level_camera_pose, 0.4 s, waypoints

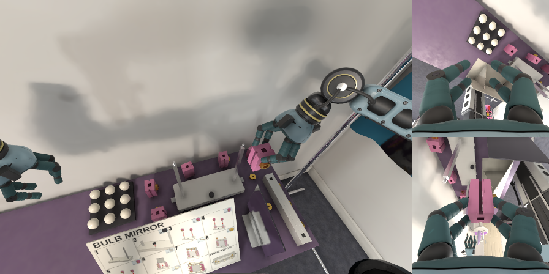R 162 403 265, -48 87 -14, 29 0 -96, 34, tips 19 -24 130, 19 26 131, -19 25 131, -19 -25 131. L -412 426 184, 3 100 1, 66 -3 75, 34, tips 19 25 131, 19 -25 131, -19 -25 131, -19 25 131. Base. Head -2 52. Camera 1546, 0 79 62, 100 0 0
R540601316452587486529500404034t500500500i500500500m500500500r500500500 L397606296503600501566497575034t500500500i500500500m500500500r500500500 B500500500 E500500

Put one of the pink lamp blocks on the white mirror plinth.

R534604337452586484530499404019t500521493i500467486m500468486r500532486 Lt500501500
